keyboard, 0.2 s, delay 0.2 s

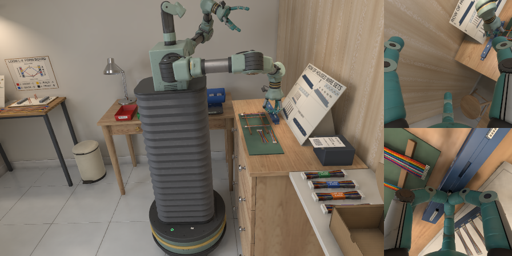R 403 617 1346, 0 100 0, 100 0 -6, 2, tips 0 -10 131, 5 6 132, -6 6 132. L 264 158 1646, 75 49 -44, -61 25 -75, 142, tips 0 82 147, 71 -41 147, -71 -41 147. Base. Camera 1588, -4 45 89, 100 9 0

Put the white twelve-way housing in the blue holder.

R> r9 z5 index -1 -1 -1 middle 1 0 -1 L> d1
